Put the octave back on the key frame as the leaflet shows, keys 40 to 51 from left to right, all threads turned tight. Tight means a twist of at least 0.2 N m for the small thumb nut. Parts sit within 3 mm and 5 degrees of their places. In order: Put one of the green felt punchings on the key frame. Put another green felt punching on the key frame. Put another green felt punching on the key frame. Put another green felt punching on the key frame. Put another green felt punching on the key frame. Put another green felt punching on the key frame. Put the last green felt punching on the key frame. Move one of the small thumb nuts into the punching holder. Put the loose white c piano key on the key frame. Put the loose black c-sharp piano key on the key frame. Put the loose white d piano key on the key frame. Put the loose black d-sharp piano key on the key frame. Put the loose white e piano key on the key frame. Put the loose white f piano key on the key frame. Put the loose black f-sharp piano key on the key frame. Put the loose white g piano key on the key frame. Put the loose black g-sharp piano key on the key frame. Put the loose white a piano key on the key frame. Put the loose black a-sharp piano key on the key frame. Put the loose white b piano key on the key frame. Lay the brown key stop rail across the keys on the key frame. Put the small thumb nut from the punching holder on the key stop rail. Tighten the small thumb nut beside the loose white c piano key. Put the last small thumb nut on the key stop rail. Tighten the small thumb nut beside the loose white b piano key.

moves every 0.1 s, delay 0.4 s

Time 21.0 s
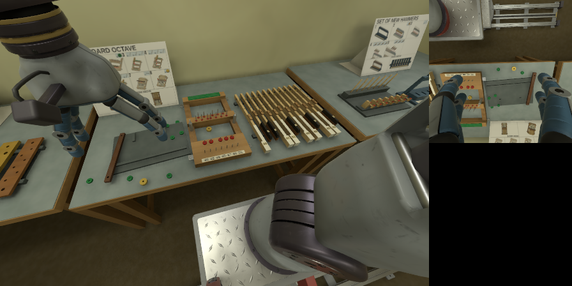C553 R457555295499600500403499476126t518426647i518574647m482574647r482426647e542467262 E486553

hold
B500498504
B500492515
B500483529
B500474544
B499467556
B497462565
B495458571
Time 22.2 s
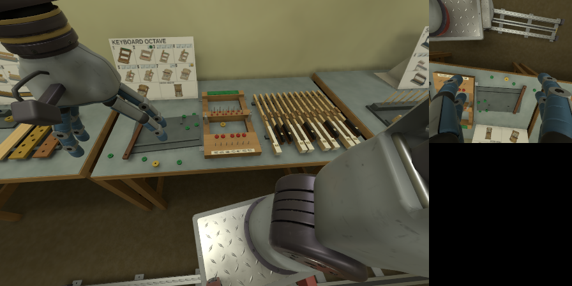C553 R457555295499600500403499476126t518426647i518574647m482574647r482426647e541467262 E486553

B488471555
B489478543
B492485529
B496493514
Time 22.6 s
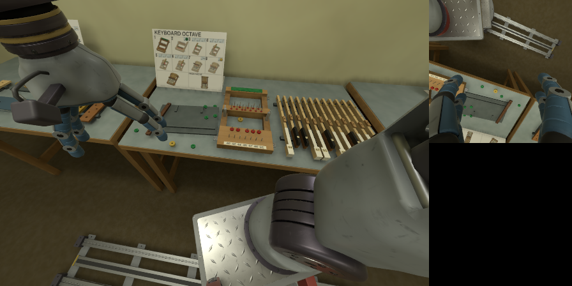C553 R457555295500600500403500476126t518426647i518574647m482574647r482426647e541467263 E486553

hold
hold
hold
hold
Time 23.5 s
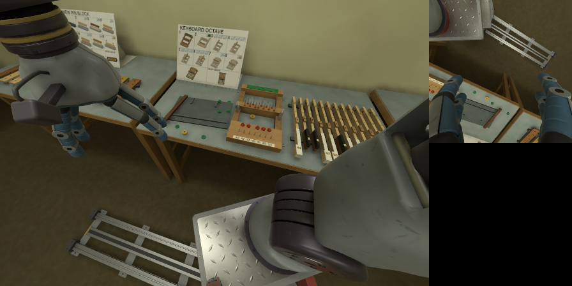C553 R457555295499600500403499476126t518426647i518574647m482574647r482426647e542467262 E486553

E428463
hold
hold
hold
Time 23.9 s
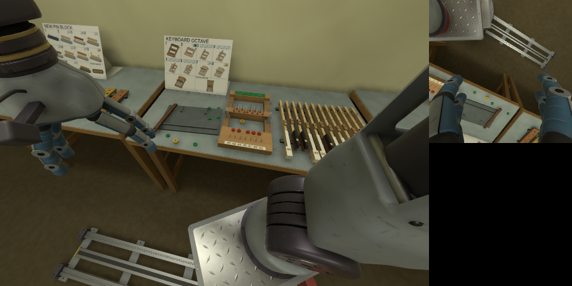C549 R450556288499600500406499465126t518426647i518574647m482574647r482426647e538468266 E479550

hold
hold
hold
hold
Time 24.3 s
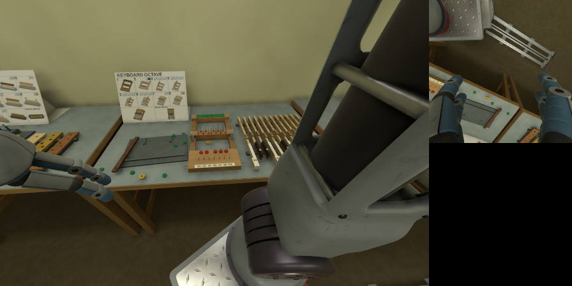C542 R438558273499600500418499443126t518426647i518574647m482574647r482426647e529471272 E465543

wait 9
R500503507500503500500t500502500i500498500m500498500r500502500
R501506516500507500500t500506500i500494500m500494500r500506500
R501510529499513499500t500509500i500491500m500491500r500509500
R501513538499517499500t500510500i500490500m500490500r500510500
R501516544499519499500t500509500i500490500m500490500r500510500
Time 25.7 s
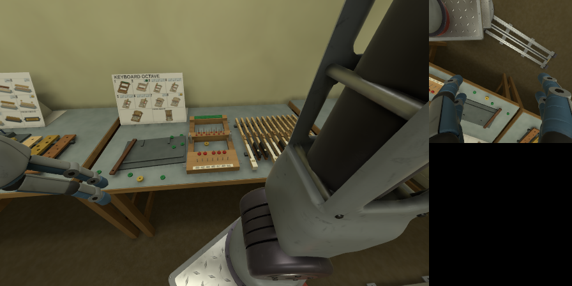C542 R438558273499600500418499443126t518426647i518574647m482574647r482426647e528471273 E465543

R503516544499519500500t500507500i500489500m500489500r500511500
R502516545499520500500t500506500i500489500m500489500r500511500
R502515544499520500500t500505500i500489500m500489500r500511500
R501516545499519499500t500506500i500489500m500489500r500511500
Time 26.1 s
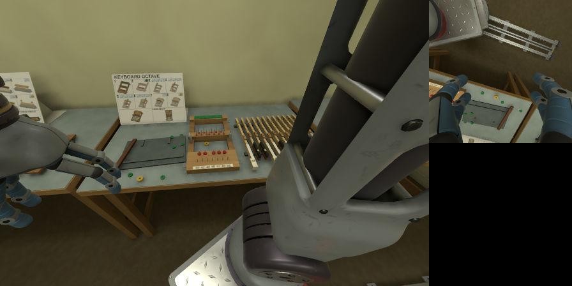C542 R438563286500600498408500460110t518437647i518563647m482563647r482437647e526471273 E465543

R502516544499519499500t500507499i500489495m500489495r500511495
R501516544499520500500t500508500i500489491m500489491r500511491
R502516544500520500500t500509499i500489487m500489487r500511487
R502516545500519500500t500509496i500490488m500490488r500510488
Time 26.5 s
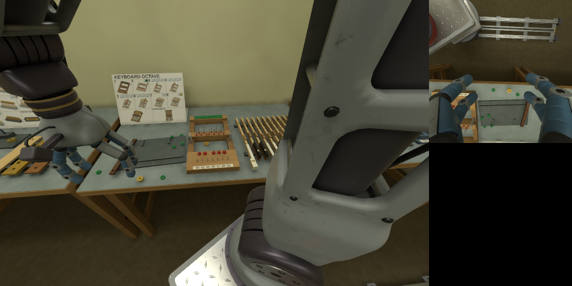C542 R439570305500600495401499489089t518445647i518550647m482550647r482450647e520471276 E465543

R502516544499519501500t500509492i500490492m500490492r500510492
R502516544499519501500t500509489i500490496m500490496r500510496
R502516544499519500500t500509488i500491499m500491499r500509499
R501516544499520500500t500510491i500494499m500494499r500506499
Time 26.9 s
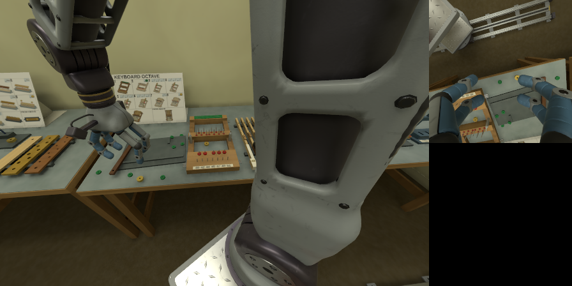C542 R439577327499600493402500521061t518456646i518534635m482534635r482466635e511473285 E465543

R502516544500520501500t500509496i500496500m500496500r500504500
R502516544500519501500t500507499
R502516544499519501500t500506500i500499500m500499500r500501500
R501516544499520501500
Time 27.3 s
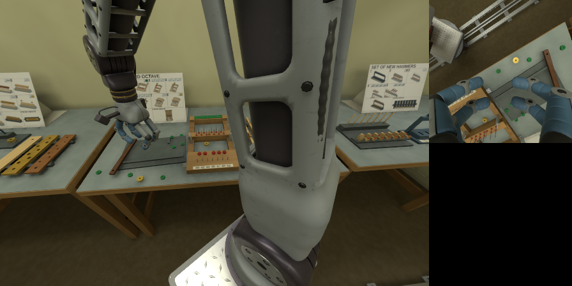C542 R440583343496600491411500545041t518467633i518524631m482524631r482476631e506476293 E465543

R502516544500520501500t500505498i500496498m500496498r500504498
R502516544500519501500t500501500i500500499m500500499r500500499
R502517543500519501500t500501500i500501500m500501500r500499500
R502518538500517501500i500502501m500502501r500498501
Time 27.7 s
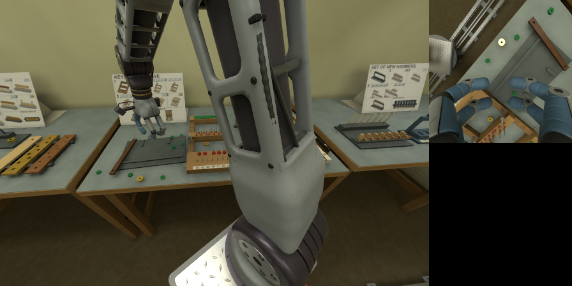C542 R441591364492599491430501571029t518477631i518522631m482522631r482478631e499482309 E465543

R501520530500514501500
R501518518500508501500
R500514507
R500507501
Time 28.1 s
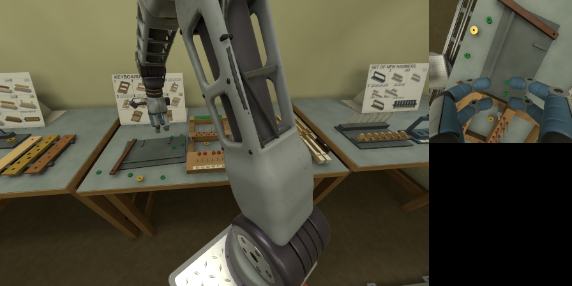C542 R441597381489599493449501586026t518479631i518521630m482521630r482479630e496487318 E465543

hold
hold
hold
hold
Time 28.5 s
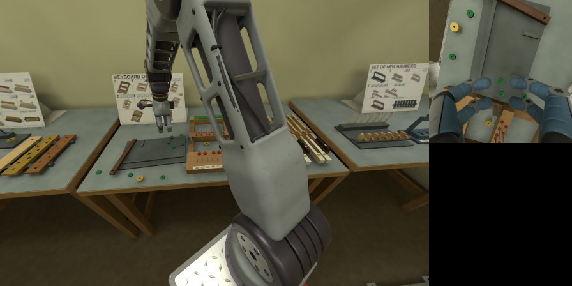C542 R441604387487599493458501591027t518479631i518522631m482522631r482478631e494492326 E465543

R500494500
R500489500500501500500
R500490500500501501500
R501498501499502503500
R502512501497504507500
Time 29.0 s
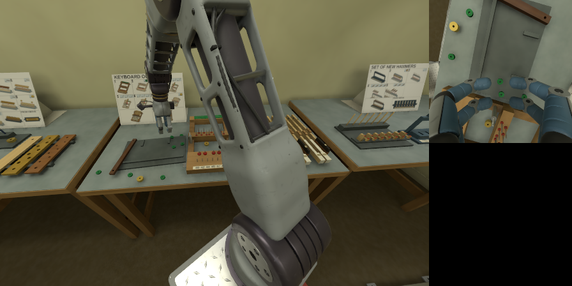C542 R441603387487599494458500591027t518479631i518522631m482522631r482478631e494492325 E465543

R502527500496506510500
R502542500495507513500
R503550500494509515500
R504547501495508514500
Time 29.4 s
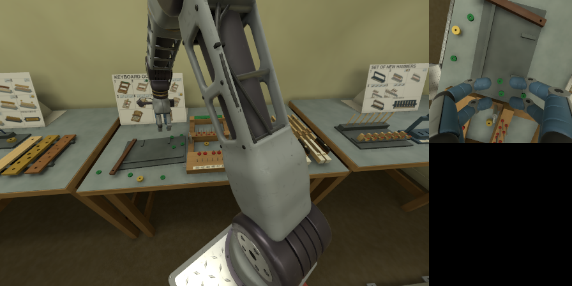C542 R441601387484598493460500592027t518479631i518522631m482522631r482478631e496491325 E465543

R503537500497506511500
R502525500499504507500
R501516500
R500507499
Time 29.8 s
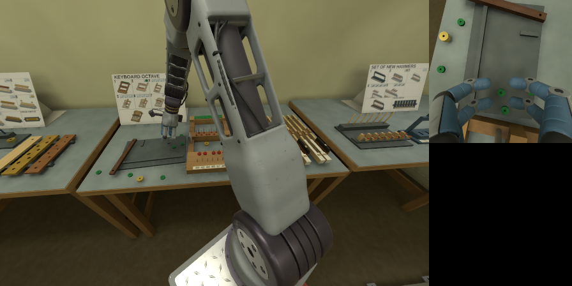C542 R442619387464593488471501596027t518479631i518522631m482522631r482478631e497496333 E465543

hold
hold
R500500500
hold
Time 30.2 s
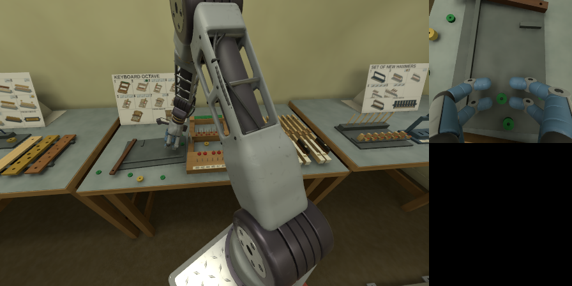C542 R442629388456589489475500597027t518479631i518522631m482522631r482478631e497502340 E465543

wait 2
R500505501
R500510501
R500513501
R500511500
R500507500
Rt500502500i500498500m500499501r500502501
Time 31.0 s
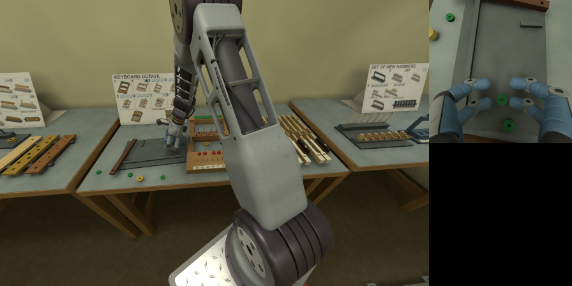C542 R442630388456589489475500597027t518479631i518522631m482522631r482478631e497502341 E465543

Rt500506500i500495500m500496501r500504501
hold
Ri500495500
Rt500502500i500496500m500495500r500505500
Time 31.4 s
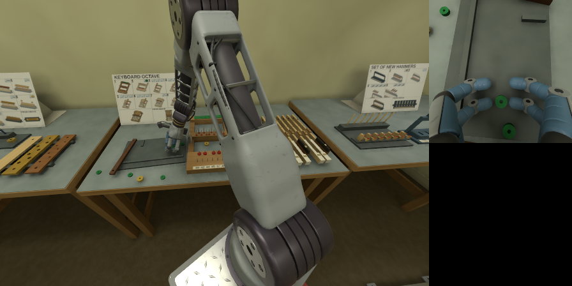C542 R442633388456589489475500597027t518479631i518522631m482522630r482478630e496504342 E465543

Rt500502500
Rm500495500
Rm500496501
Rm500496501r500505501
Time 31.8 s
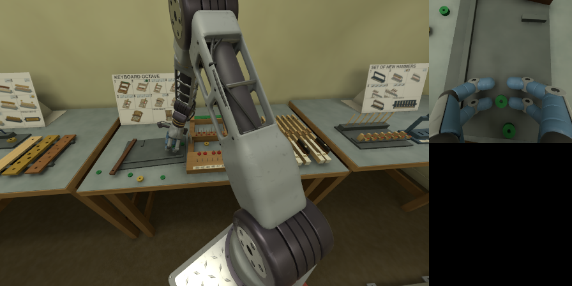C542 R442633388456589489475500597017t518484631i518517631m482520630r482478630e496504342 E465543

hold
hold
Rr500505500
Rt500499500i500499500m500499500r500501500
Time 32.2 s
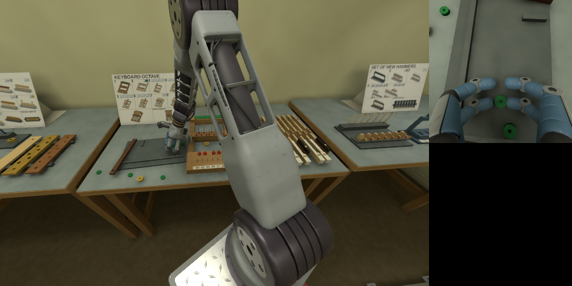C542 R442633388457589489475500597012t518486631i518514631m482517630r482479630e496504342 E465543

Rt500502498i500495498m500495498r500505498
Ri500494497m500495498r500505498
hold
Ri500498499m500495499
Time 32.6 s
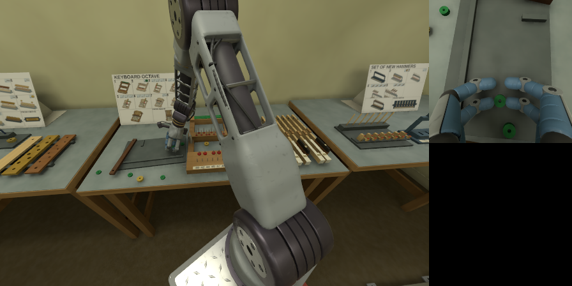C542 R442633388457589489475500597012t518486631i518514631m482516630r482482630e496504342 E465543

hold
hold
hold
Rt500498502i500505503m500499502r500504502
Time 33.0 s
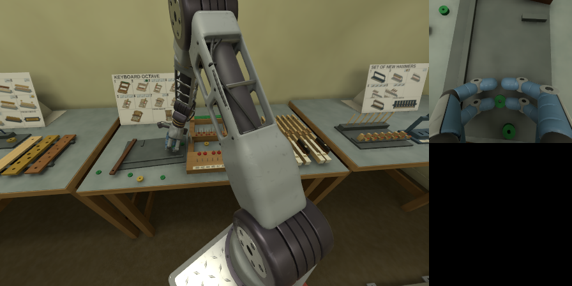C542 R442633388456589489475500597004t518488629i518509628m482515629r482483629e496504342 E465543

hold
R501499500r500505502
R500494500r500505502
R505487496500499501500t500499500i500501500m500498501r500505500
R513483489m500497500r500504499
R525482479500498500500
R535484469499497500500m500496498r500504498
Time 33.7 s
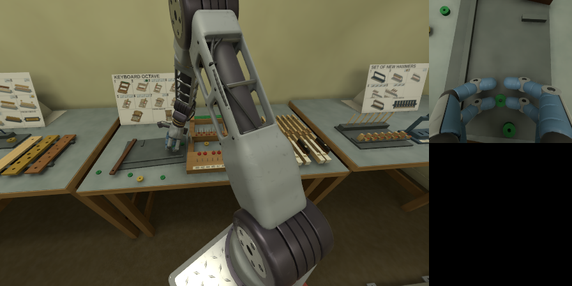C542 R442632388456589489475500597011t518487630i518513631m482516631r482484632e496504342 E465543

R542484463499497500500
R544485461500497500500m500495497r500504497
R542486463500496499500
R538487467499496499500m500495496
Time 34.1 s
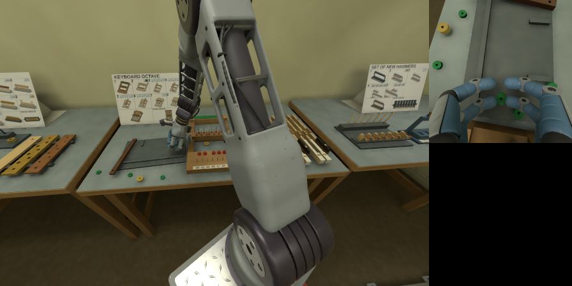C542 R450626381456589488473499596012t518486630i518514631m482516633r482486632e500498337 E465543

R531491473m500495496r500504497
R523495480499498500500m500494496
R514502488r500505496
R506508494
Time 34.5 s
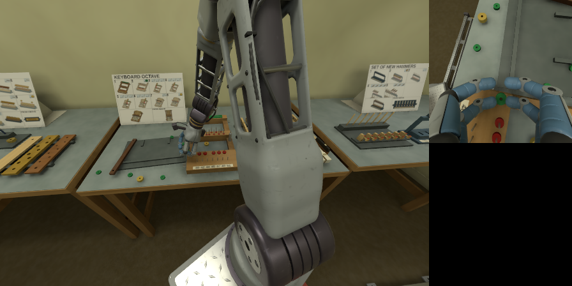C542 R467620365457589486468499595012t518486630i518514631m482516632r482485632e511487326 E465543

R501509498m500494497r500506496
R500504500
hold
Rm500493497r500507497
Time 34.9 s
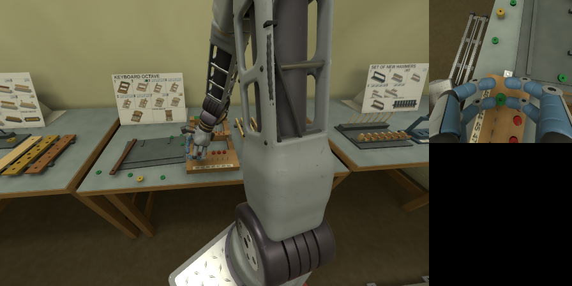C542 R476619358457589485467500594012t518486630i518514631m482515631r482484631e517483320 E465543

Rr500507496
Rm500493496
Rr500508496
Rm500492496
hold
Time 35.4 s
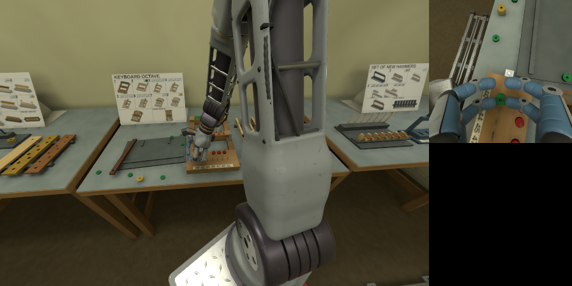C542 R476620358457589484466500594012t518486630i518514631m482515631r482484631e516484322 E465543

hold
Rm500491496r500509496
R500500501
hold
Rm500491495
Rm500490495
Rr500510496
R500501500
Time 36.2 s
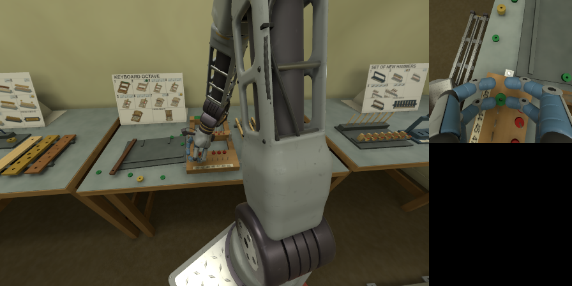C542 R476620358457589485466500594012t518486630i518514631m482515631r482485631e516484322 E465543

R501503500r500510495
R502506500
R502511500m500489494r500511494
R501514500t500498500i500502500m500492494r500508494
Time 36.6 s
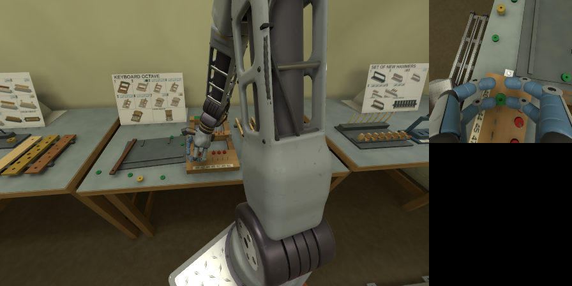C542 R476620358457589484466500594012t518486630i518514631m482515631r482485631e516484322 E465543

R500513500t500495500i500506500m500495495r500505495
R500509500i500505500m500496495r500504495
R500505500m500497496r500503495
R500502500m500497497
